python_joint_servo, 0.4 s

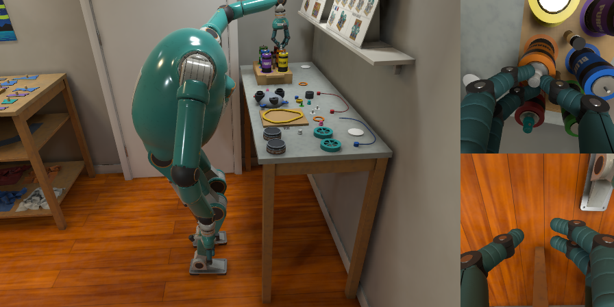R joints 8 35 -61 64 4 -28 -25, 42 -310 314, -1 -1 -100, -1 100 -1, 30, tips 0 -24 145, 12 23 147, -12 23 147. L joints 78 101 -45 77 98 -97 8, 475 570 1001, 6 3 -100, -99 -13 -6, 0, tips 0 10 145, 12 -11 147, -12 -3 145. Torso joints 412. Base. Camera 140 -1322 1435, 1 86 -51, 100 -4 -4
right.servo_j([0.133, 0.617, -1.069, 1.126, 0.073, -0.485, -0.437])
right.gripper.move(0.030)
right.move_thumb(0.000, -0.024, 0.145)
right.move_index(0.012, 0.023, 0.147)
right.move_middle(-0.012, 0.023, 0.147)
left.servo_j([1.362, 1.757, -0.791, 1.347, 1.714, -1.687, 0.142])
left.gripper.move(0.000)
left.move_thumb(0.000, 0.010, 0.145)
left.move_index(0.012, -0.011, 0.147)
left.move_middle(-0.012, -0.003, 0.145)
torso.move(0.412)
base.move(0.000, 0.000, 0.000)

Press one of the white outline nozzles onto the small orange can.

right.servo_j([0.134, 0.616, -1.069, 1.125, 0.073, -0.485, -0.438])
right.gripper.move(0.029)
right.move_thumb(0.000, -0.024, 0.146)
left.servo_j([1.363, 1.757, -0.791, 1.347, 1.713, -1.688, 0.142])
left.gripper.move(0.009)
left.move_thumb(0.000, 0.015, 0.145)
left.move_index(0.012, -0.016, 0.147)
left.move_middle(-0.012, -0.008, 0.145)
